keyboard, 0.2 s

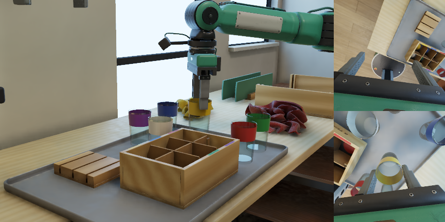R 85 204 951, 0 100 0, -16 0 99, 58. L -151 -24 543, 0 100 0, 38 0 92, 110. Base. Camera 331, 0 23 97, 100 -1 0

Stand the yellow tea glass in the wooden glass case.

R> a9 r38 s20 x7
